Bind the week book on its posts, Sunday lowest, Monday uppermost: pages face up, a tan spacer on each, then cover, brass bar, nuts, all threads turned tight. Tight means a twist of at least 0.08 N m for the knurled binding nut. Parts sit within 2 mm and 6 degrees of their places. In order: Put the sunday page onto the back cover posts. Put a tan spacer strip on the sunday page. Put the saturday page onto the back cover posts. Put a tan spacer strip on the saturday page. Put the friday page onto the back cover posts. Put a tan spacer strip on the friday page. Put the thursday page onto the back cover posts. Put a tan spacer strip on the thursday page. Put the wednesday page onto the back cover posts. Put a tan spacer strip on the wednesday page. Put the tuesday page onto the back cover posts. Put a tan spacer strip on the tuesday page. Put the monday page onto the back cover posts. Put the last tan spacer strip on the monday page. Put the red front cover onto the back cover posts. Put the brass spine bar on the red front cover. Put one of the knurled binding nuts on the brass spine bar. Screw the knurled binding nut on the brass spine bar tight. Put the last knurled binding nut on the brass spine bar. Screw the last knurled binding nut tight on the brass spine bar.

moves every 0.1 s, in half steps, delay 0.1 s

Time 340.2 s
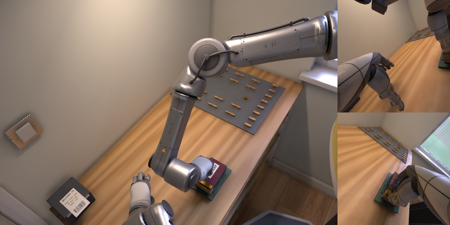C549 R511719367500600501570499572010t516537634i526564635m506563635r489544567e522611399 L466722354506594533524531408104t509510633i525388635m506387635r489387631e516661244

R503498503499594501500t500512497r500500497
R503498503499604501500t500512496r500501497
R503500503499606501500t500511496i498494498m500495497r500501497
R503500503499604501500t500509497i498495498m500496498r500501497
R504498504497604500500t499507498i499496499m500497499r500501498
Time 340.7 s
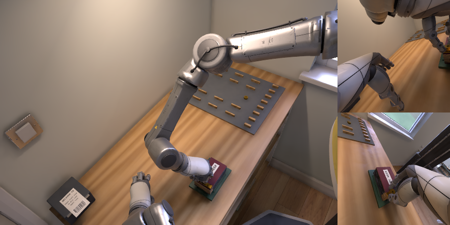C549 R511719367500600501599501486010t516536634i526563635m507563635r489545562e529619418 L466722354506594533524531408104t509510633i525388635m506387635r489387631e516661244

R504498504497606500500t499508498
R503498503499606501500t500509497i499495498m500496498r500502499e550512591
R504498502499606501500t500509497
R504498502499606501500t499508498
R506498503499606501500t499510497
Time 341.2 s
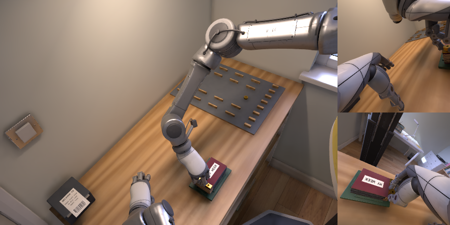C549 R511719368501600502533501406011t516536634i526563635m507563635r489547560e542621441 L466722354506594533524531408104t509510633i525388635m506387635r489387631e516661244

R504498502497604503500t500513496i499494498m500495498
R506498500497604503500t500513496
R506498495499606501500t500513496
R507496490497604500500t500512496i498494498e427396443
R504494493497604503500t499512496e431426427
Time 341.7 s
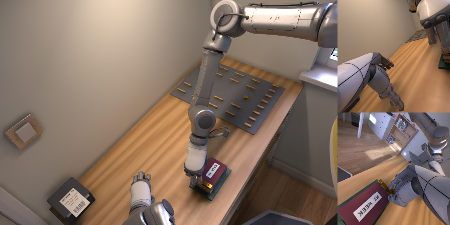C549 R511719367501600499448500415010t516536634i526563635m507563635r489547560e539605444 L466722355506594533524531408104t509510633i525388635m506387635r489387631e516661244

R501496499500606503500t499513496e470490460
R503498503503606503500t500513496e510556499
R508500506504604502500t499513496e538604519
R508500506503604500500t499513496e532608502
R507500502503604500500t499513496e512594469
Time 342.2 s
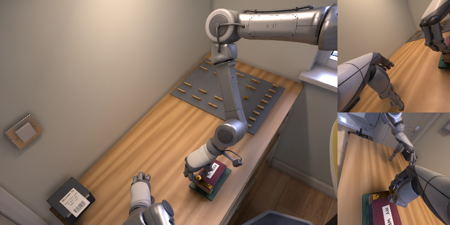C549 R511719368501600499400501506010t516536634i526563635m507562635r489547560e541618441 L467722355506594533524531408104t509510633i525388635m506387635r489387631e516661244

R504498496503606500500t499513496e501584449
R504498493503606500500t499513496
R503498494504598502500t499513496e506578442
R506496497504560502500t499513496
Rt499513496m499494497
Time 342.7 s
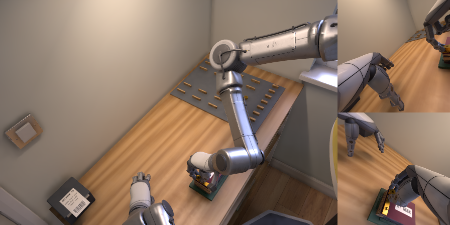C549 R511719367500600500431501573010t516537634i526563635m507564635r489547560e542637429 L466722354506594533524531408104t509510633i525388635m506387635r489387631e516661244

R503498500501504501500t499512496m499492497
Rt498512496
Rt498512496
R504498499500498500500t499509498i499496499m500494498
R503498500500494500500t500503499i500499499m500498499
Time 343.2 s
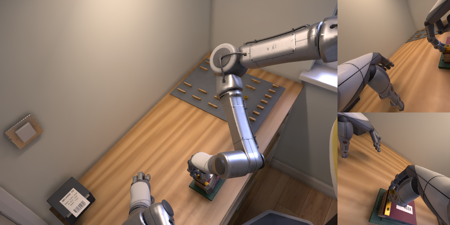C549 R511719367500600500432500573010t516537634i526563635m506564636r489547560e542638429 L466722354506594533524531408104t509510633i525388635m506387635r489387631e516661244

R504496502500488500500t500499500i500501500m500500499
R504490502500476500500m500501500
R503484503500464500500t500499500i500501500m500501500e491462522
R501488501499450501500m500501500e491450528
R501494501499440501500t500497500i500503500m500503500e495448532
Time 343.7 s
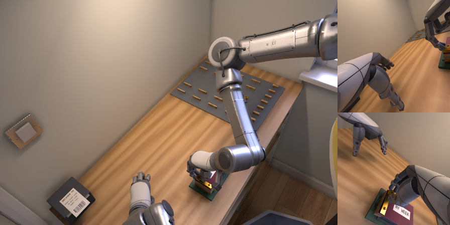C549 R511717367500600500415499552014t516535634i526564635m506566636r489547560e541631433 L466722354506594533524531408104t509510633i525388635m506387635r489387631e516661244

R504498502499436499500m500503500
R503500503499436499500i500504500m500504500r500499503e500450535
R503506503500446500500m500502500r500497506
R503510500500458500500t500499500i500502500r500497507
R503508500497476500500r500498507
